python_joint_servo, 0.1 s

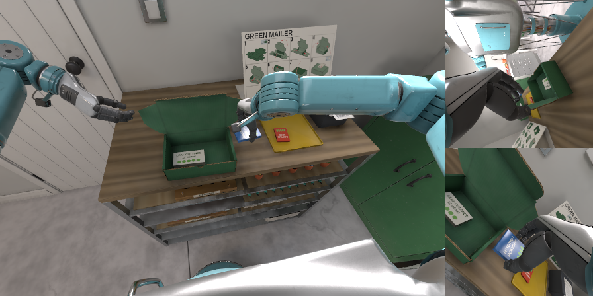R joints 85 45 -89 122 44 -82 73, 478 -162 150, 1 -9 -100, 100 9 1, 54, tips 15 10 125, 21 79 126, 4 79 126. L joints 70 28 -37 52 108 -105 -145, 558 178 214, 36 -67 -65, 88 47 0, 34, tips 15 -23 124, 21 -71 126, 4 -72 126. Torso joints 357. Base. Camera 125 -15 545, 60 -12 -79, -20 -98 0
right.servo_j([1.484, 0.786, -1.549, 2.128, 0.762, -1.430, 1.277])
right.gripper.move(0.054)
right.move_thumb(0.015, 0.010, 0.125)
right.move_index(0.021, 0.079, 0.126)
right.move_middle(0.004, 0.079, 0.126)
left.servo_j([1.222, 0.487, -0.640, 0.915, 1.877, -1.831, -2.525])
left.gripper.move(0.034)
left.move_thumb(0.015, -0.023, 0.124)
left.move_index(0.021, -0.071, 0.126)
left.move_middle(0.004, -0.072, 0.126)
torso.move(0.357)
base.move(0.000, 0.000, 0.000)

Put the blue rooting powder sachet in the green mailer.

right.servo_j([1.478, 0.592, -1.543, 2.062, 0.746, -1.549, 1.388])
right.gripper.move(0.039)
right.move_thumb(0.015, 0.017, 0.124)
right.move_index(0.021, 0.075, 0.125)
right.move_middle(0.004, 0.076, 0.125)
left.move_thumb(0.015, -0.022, 0.125)
left.move_middle(0.004, -0.072, 0.125)
